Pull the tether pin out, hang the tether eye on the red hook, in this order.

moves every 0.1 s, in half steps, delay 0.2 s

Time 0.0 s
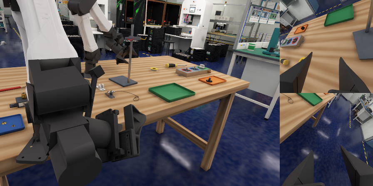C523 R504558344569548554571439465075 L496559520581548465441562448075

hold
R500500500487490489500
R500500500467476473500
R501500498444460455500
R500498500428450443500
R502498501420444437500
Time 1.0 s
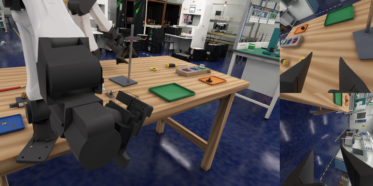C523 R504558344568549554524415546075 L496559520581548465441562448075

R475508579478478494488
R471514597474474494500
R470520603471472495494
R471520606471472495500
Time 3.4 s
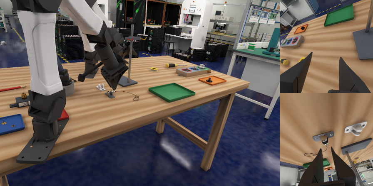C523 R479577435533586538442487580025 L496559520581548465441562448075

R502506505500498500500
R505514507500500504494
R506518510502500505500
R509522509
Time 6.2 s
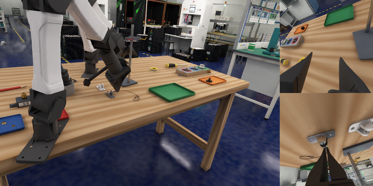C523 R485581440536584540443486581005 L496559520581548465441562448075

hold
hold
hold
R598390596554514457500
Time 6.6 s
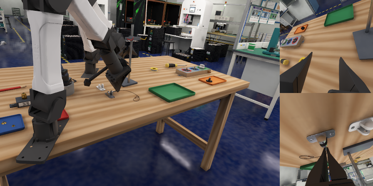C523 R485581440536584540443486581005 L496559520581548465441562448075

R609378601558516454500
R611368605561518452500
R617362608564518451500
R619360608
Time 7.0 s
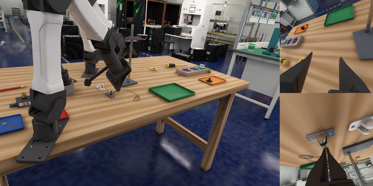C523 R486581440537583541443485581005 L496559520581548465441562448075

R619360608563518448500
hold
hold
R500500500500500500500
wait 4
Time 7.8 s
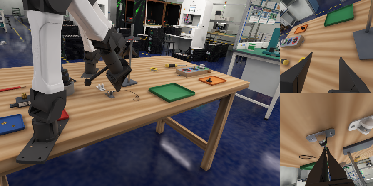C523 R485581440536584541443486581005 L496559520581548465441562448075

R506500505497502505500
R508504506492502512500
R511504510
R513502511497502505500
R516500512
R520496514
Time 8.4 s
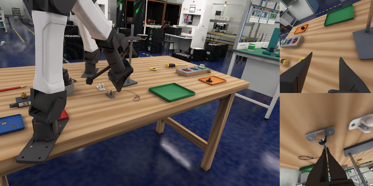C523 R486582441532587537444486581005 L496559520581548465441562448075

R520492514
R520490514
R513492511
hold
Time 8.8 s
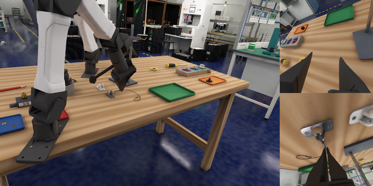C523 R490581443531587537444485582005 L496559520581548465441562448075

hold
hold
hold
hold
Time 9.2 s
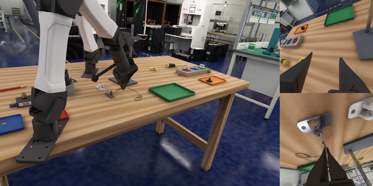C523 R491580444532587537445485582005 L496559520581548465441562448075

hold
hold
hold
hold
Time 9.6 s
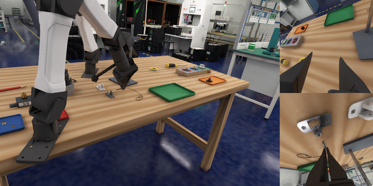C523 R491580444532587537445485582005 L496559520581548465441562448075

hold
hold
hold
hold
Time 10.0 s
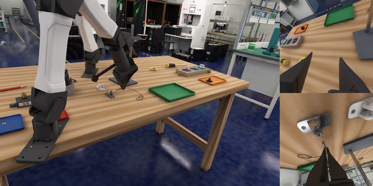C523 R491580444532587537445485582005 L496559520581548465441562448075

hold
R502502477495510497500
R503504453492522494500
R502508432488530492500
